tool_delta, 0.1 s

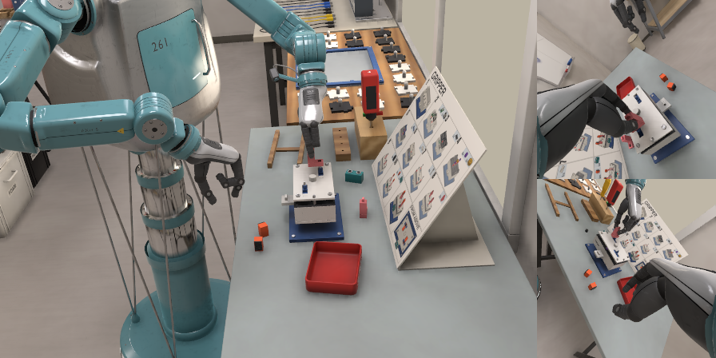R -139 607 980, 0 100 0, 92 0 40, 17, tips 15 24 124, 15 69 125, 7 44 74. L 40 638 1193, 2 100 0, 2 0 100, 4, tips 15 -34 124, 16 -61 125, 6 -44 67. Base. Camera 1599, -4 51 86, 100 9 0

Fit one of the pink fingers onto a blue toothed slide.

R500500500500500500501t500500500i500500500m500500500 L499500505500500500496t501494499i501506498m500500500 B500500500
